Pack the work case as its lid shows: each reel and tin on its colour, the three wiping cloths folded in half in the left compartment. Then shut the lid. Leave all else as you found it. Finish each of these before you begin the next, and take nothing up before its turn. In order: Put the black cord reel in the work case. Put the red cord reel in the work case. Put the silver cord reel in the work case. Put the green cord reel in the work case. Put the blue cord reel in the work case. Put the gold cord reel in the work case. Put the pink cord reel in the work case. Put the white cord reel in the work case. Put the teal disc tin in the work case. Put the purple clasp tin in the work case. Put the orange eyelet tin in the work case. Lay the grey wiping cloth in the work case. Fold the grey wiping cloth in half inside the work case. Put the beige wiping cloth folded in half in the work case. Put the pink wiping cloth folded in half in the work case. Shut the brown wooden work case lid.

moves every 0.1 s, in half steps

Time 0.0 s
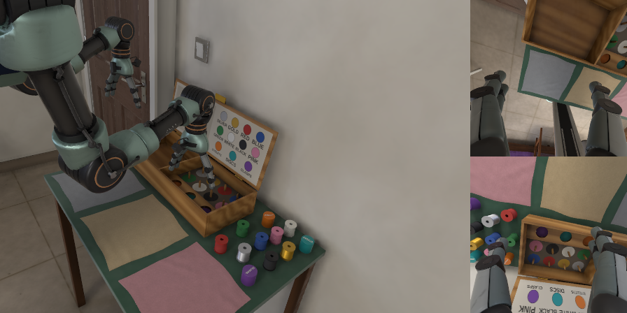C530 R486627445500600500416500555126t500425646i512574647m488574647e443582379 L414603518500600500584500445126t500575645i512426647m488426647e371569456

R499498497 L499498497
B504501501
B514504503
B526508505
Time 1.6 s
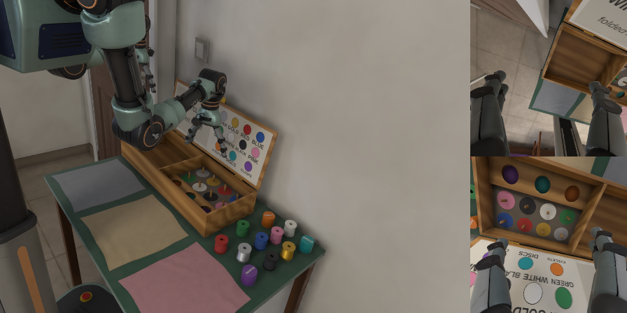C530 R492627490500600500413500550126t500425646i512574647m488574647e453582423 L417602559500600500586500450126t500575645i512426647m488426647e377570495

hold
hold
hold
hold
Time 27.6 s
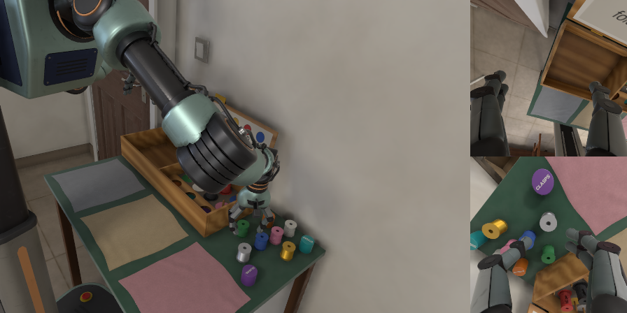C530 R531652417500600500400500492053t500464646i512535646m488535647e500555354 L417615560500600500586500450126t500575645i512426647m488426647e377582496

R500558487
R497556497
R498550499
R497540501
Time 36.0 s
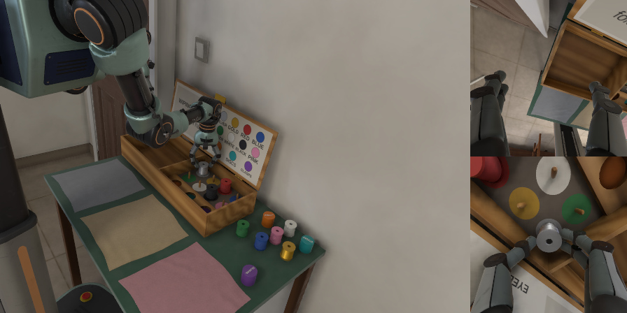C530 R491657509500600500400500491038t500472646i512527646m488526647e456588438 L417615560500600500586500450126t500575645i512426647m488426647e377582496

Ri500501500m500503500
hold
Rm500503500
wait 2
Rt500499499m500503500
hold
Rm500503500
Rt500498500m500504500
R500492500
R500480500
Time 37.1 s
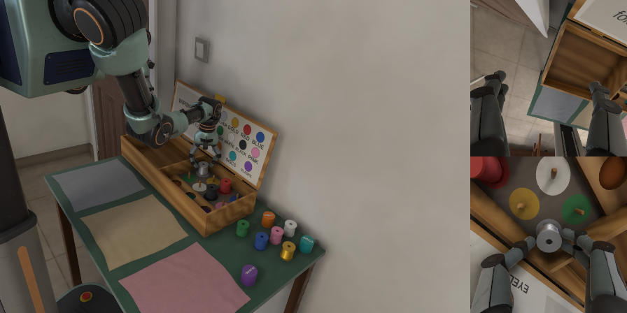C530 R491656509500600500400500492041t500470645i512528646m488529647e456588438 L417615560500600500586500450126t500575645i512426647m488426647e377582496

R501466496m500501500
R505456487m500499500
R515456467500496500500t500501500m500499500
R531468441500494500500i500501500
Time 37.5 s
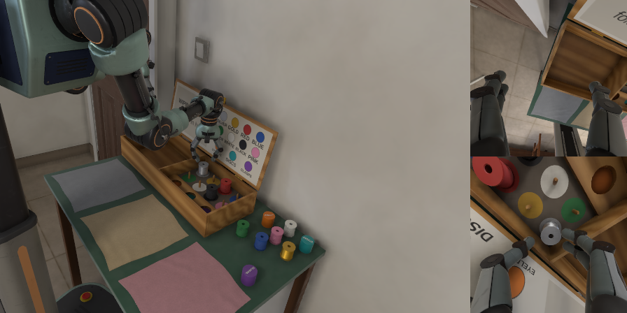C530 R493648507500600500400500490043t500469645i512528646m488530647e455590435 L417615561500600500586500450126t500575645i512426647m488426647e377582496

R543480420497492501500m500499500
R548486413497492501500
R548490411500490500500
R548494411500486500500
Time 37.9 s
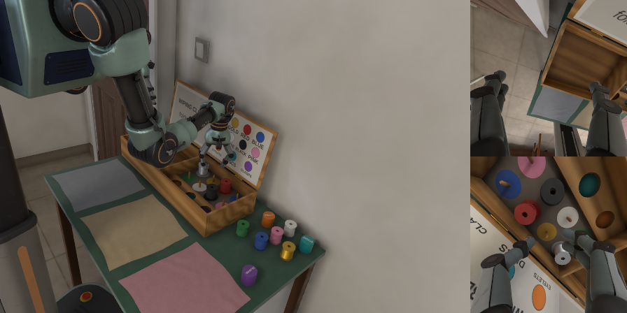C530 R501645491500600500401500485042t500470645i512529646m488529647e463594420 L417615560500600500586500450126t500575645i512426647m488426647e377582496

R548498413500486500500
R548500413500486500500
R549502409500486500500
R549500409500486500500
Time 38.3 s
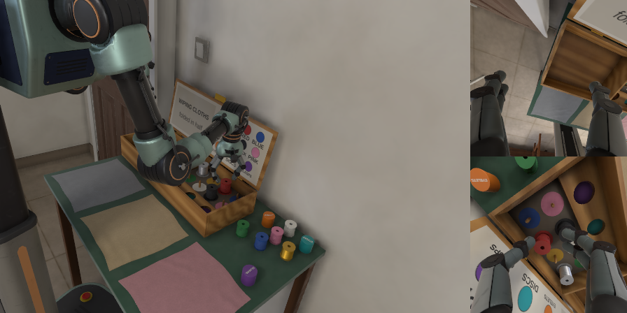C530 R514645470500600500404500473042t500470645i512529646m488529647e474593401 L417615560500600500586500450126t500575645i512426647m488426647e377582496

R548500411500488500500
R548500413500488500500
R544504416500486500500
R543508420500486500500
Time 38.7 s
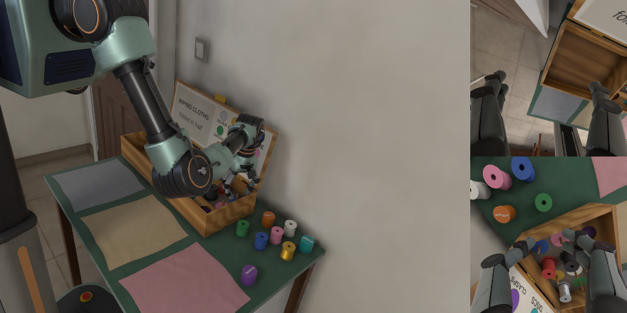C530 R523646453500600500406500465042t500470645i512529646m488529647e487585381 L417615560500600500586500450126t500575645i512426647m488426647e377582496

R532518437500490500500
R520532458
R508538479
R500530494
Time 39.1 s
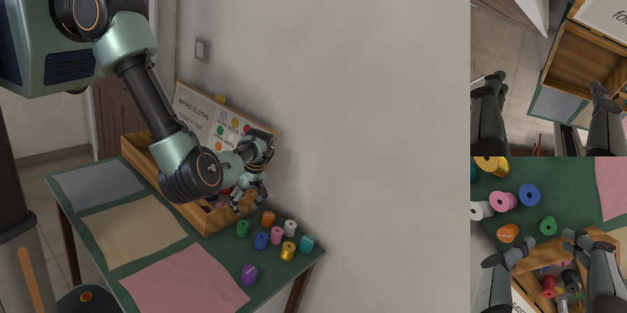C530 R530652442500600500408500460042t500470645i512529646m488529647e490580374 L417615560500600500586500450126t500575645i512426647m488426647e377582496

R498518499
hold
hold
hold
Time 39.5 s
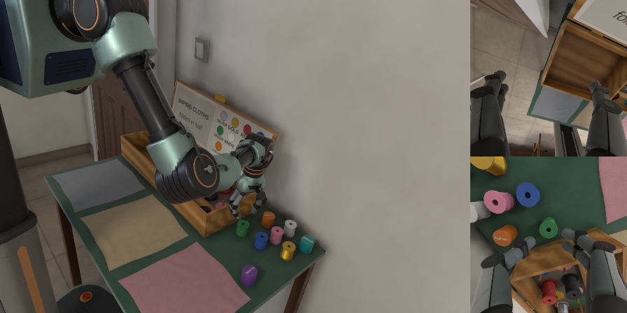C530 R530655442500600500408500460042t500470645i512529646m488529647e489581375 L417615560500600500586500450126t500575645i512426647m488426647e377582496

R499508497t500494500i500506500m500506500
R498520499
R497528501
R497534501
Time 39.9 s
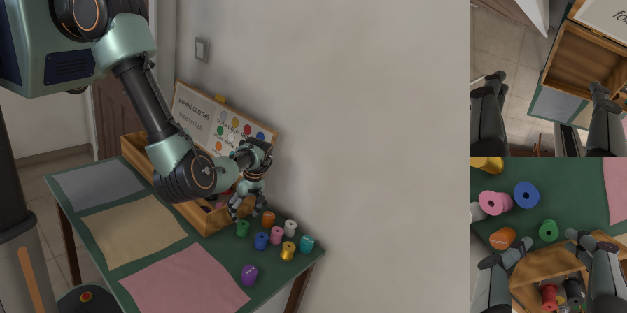C530 R530659442500600500408500460052t500465645i512534646m488534647e487583377 L417615560500600500586500450126t500575645i512426647m488426647e377582496

R498538499
R498536499
R496528499
R496518499
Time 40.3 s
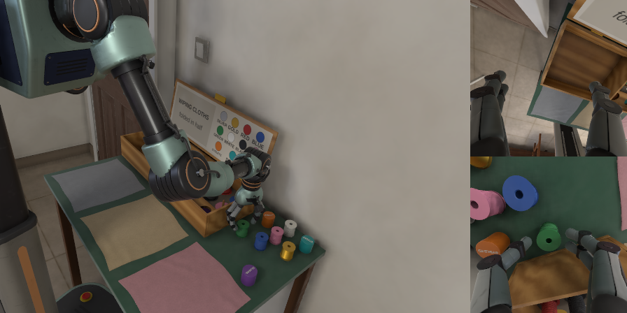C530 R530667442500600500408500460053t500464645i512534646m488535647e484586380 L417615560500600500586500450126t500575645i512426647m488426647e377582496

R498508499
hold
hold
hold
Rt500505500i500495500m500495500
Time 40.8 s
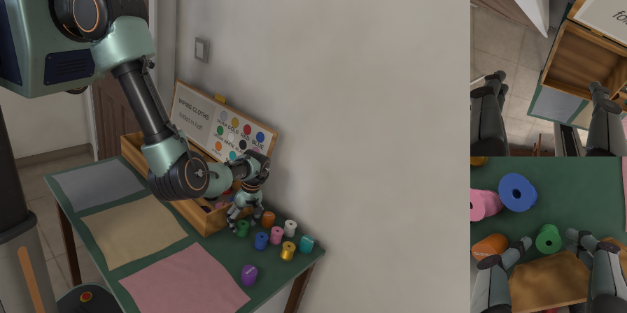C530 R530669442500600500408500460053t500464645i512534646m488535647e484586381 L417615560500600500586500450126t500575645i512426647m488426647e377582496

hold
Rm500495500
Rt500505500i500495500m500495500
Ri500495500m500495500
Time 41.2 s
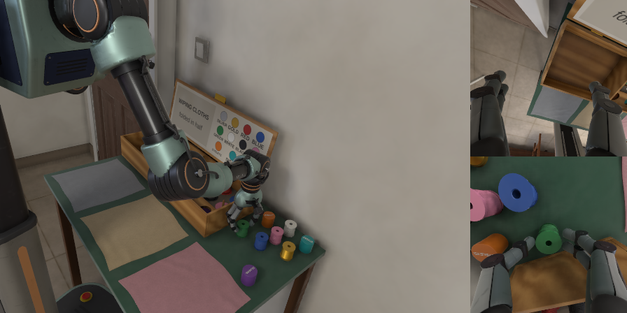C530 R530669442500600500408500460041t500470645i512529646m488529647e484586381 L417615560500600500586500450126t500575645i512426647m488426647e377582496

Rt500504500i500495500m500495500
Rt500504500i500495500m500495500
Rt500504500i500495500m500495500
Rt500499500i500495500m500495500
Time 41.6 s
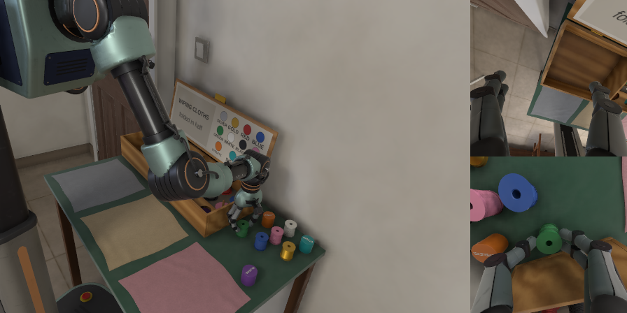C530 R530669442500600500408500460034t500473645i512524647m488524647e484586381 L417615560500600500586500450126t500575645i512426647m488426647e377582496

Rt500502499i500498499m500498499
Rt500507498i500496498m500495498
Rt500513497i500495498m500494498
Rt500512497i500494498m500493498
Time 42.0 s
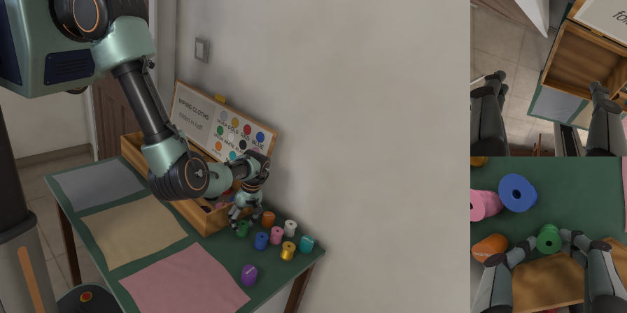C530 R530669442500600500408500460032t500474645i512523646m488524646e484586381 L417615560500600500586500450126t500575645i512426647m488426647e377582496

Ri500493498m500492498
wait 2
R498486499
R498470499
R498452499
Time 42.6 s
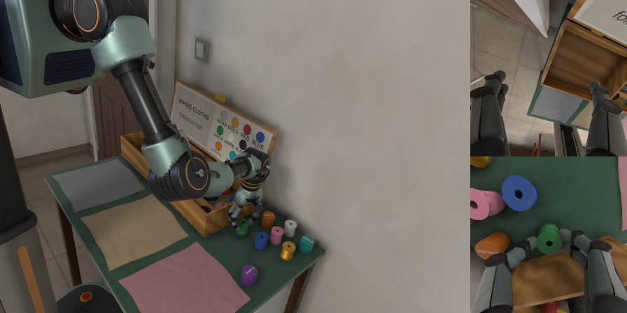C530 R530667442500600500408500460032t500475645i512523646m488524646e485585380 L417615560500600500586500450126t500575645i512426647m488426647e377582496

R496438499
R498424499
R495412502
R484414515
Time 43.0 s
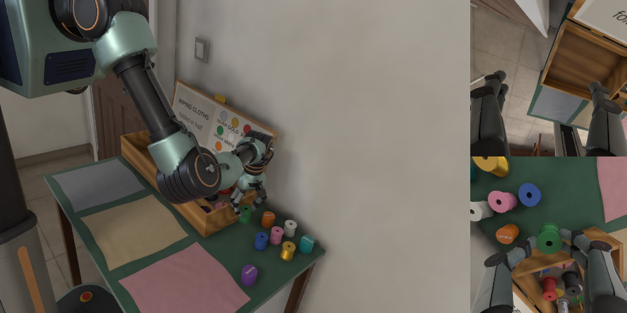C530 R530650442500600500408500460032t500475645i512523646m488524646e490579373 L417615560500600500586500450126t500575645i512426647m488426647e377582496

R468424533
R450452554
R433476569
R427492575
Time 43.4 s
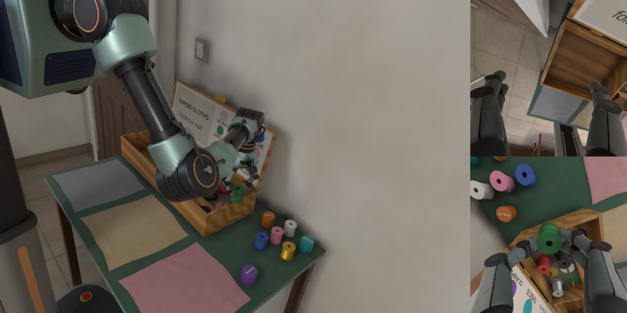C530 R520640452500600500408500460032t500475645i512523646m488524646e486584380 L417615560500600500586500450126t500575645i512426647m488426647e377582496

R426496577
R429496576
R429496576
R428498578
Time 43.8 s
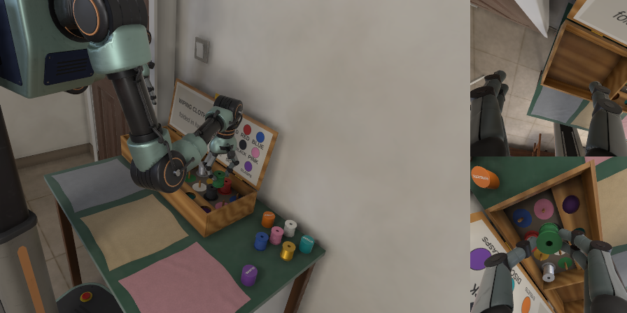C530 R505639469500600500408500460032t500475645i512523646m488524646e468595400 L417615560500600500586500450126t500575645i512426647m488426647e377582496

R429500576
R429498576
R427498575
R437498564
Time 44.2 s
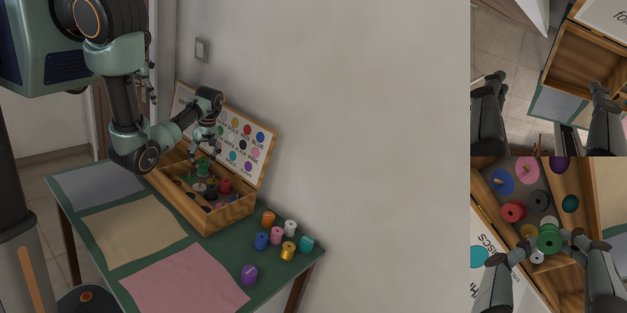C530 R489639486500600500408500460032t500475645i512523646m488524646e449596419 L417615560500600500586500450126t500575645i512426647m488426647e377582496

R465498536
R489498511
hold
hold
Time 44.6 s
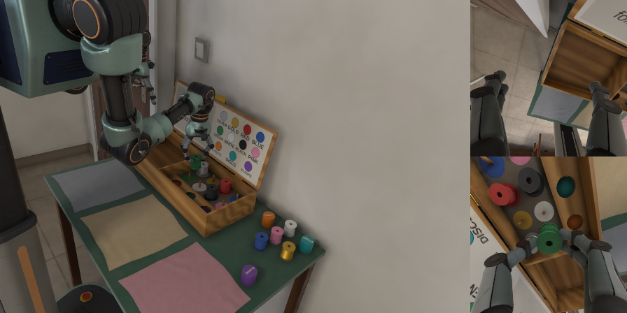C530 R485639491500600500408500460032t500475645i512523646m488524646e444594423 L417615560500600500586500450126t500575645i512426647m488426647e377582496

L499498497
hold
hold
B500500505
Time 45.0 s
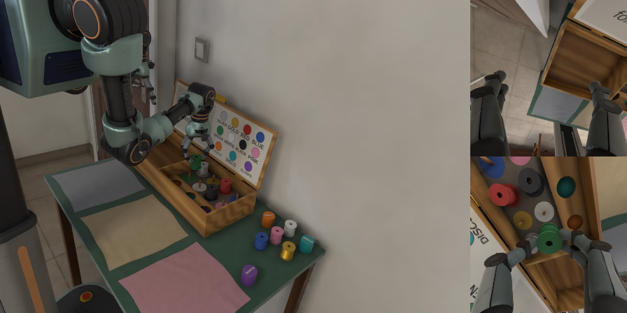C530 R485639491500600500408500460032t500475645i512523646m488524646e445594423 L417615560500600500586500450126t500575645i512426647m488426647e377582496

B500500517
R499498497 B500500530
B500500532
B500500522
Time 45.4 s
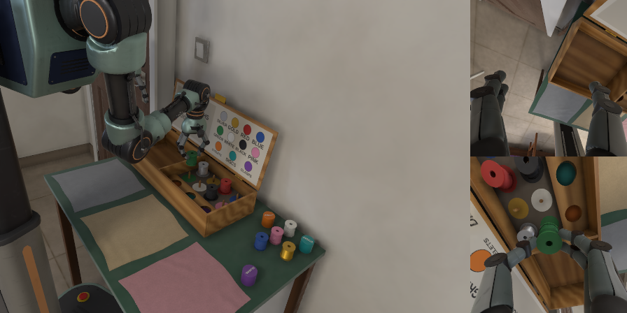C530 R480639497500600500411500454032t500475645i512523646m488524646e444594427 L408615562500600500589500455126t500575645i512426647m488426647e372582495

hold
hold
hold
R502508494500504500500 B500500500
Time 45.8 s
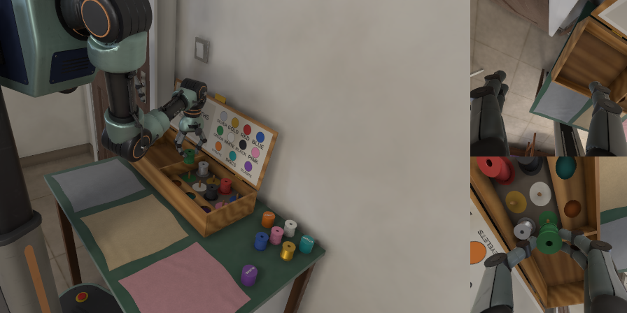C530 R478639499500600500412500452032t500475645i512523646m488524646e444594428 L404615562500600500591500458126t500575645i512426647m488426647e370582495

R502518494500506500500
R502524494500508500500
R504524495500508500500
R504524495502508501500
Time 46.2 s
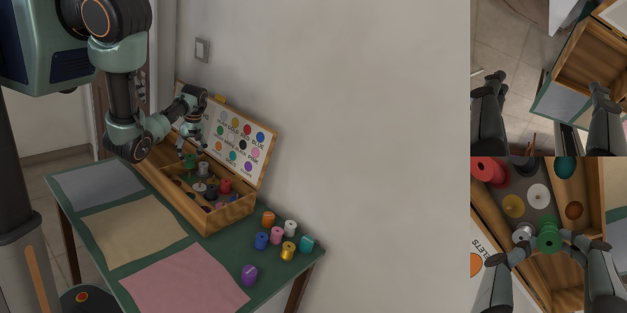C530 R478645498500600499410500457032t500475645i512523646m488524646e445595427 L404615562500600500591500458126t500575645i512426647m488426647e370582495

R502518494502506501500
R502510494500504500500
hold
hold
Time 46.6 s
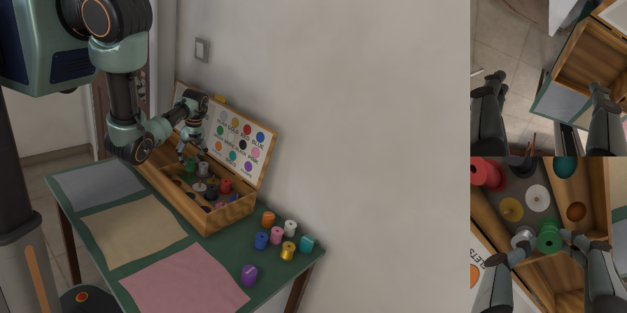C530 R479647498500600500409500460032t500475645i512523646m488524646e446595426 L404615562500600500591500458126t500575645i512426647m488426647e370582495

hold
R498504499
R497510501
R498512499
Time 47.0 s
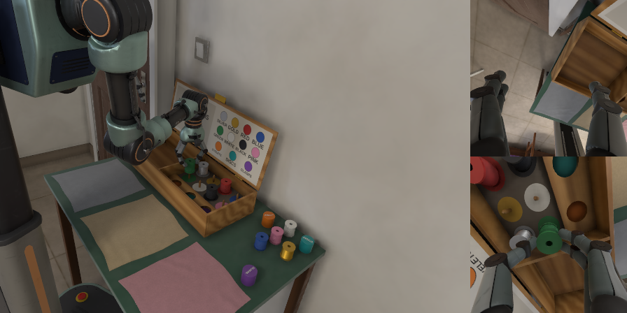C530 R479649498500600500409500460032t500475645i512523646m488524646e446595426 L404615562500600500591500458126t500575645i512426647m488426647e370582495

R498510499
R499510497
R499510497
R499512497
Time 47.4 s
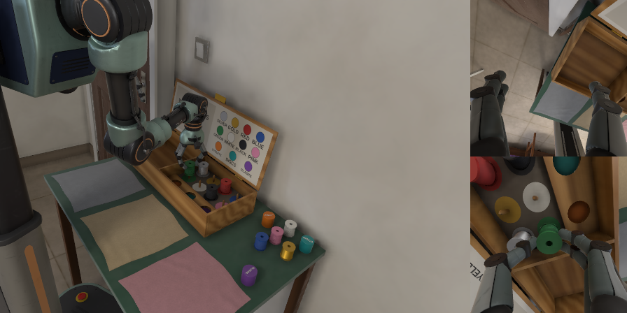C530 R479651498500600500409500460032t500475645i512523646m488524646e446595425 L404615562500600500591500458126t500575645i512426647m488426647e370582495

R499514497
R499516497
R499518497
R498518499
